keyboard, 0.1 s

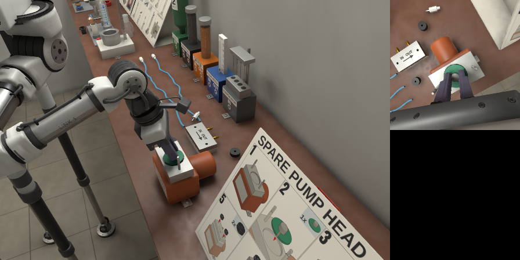R -83 539 541, 30 95 4, 9 1 -100, 16. Base. Camera 662, -4 66 75, 100 5 0

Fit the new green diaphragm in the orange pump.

> f1 x7
